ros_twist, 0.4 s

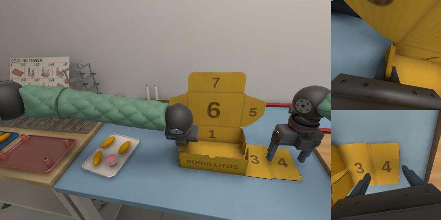R 779 -362 835, -3 6 -100, 22 -97 -7, 88. L 796 -22 826, 47 4 -88, 8 -100 0, 9. Camera 304 -144 1310, 78 30 -55, 30 -95 -9

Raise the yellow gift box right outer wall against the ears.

right_twist: {linear: {x: -0.002, y: 0.002, z: -0.049}, angular: {x: -0.01, y: 0.02, z: -0.01}}
right_gripper: {position: 0.088}
left_twist: {linear: {x: 0.000, y: -0.001, z: 0.000}, angular: {x: 0.00, y: 0.00, z: 0.00}}
left_gripper: {position: 0.007}
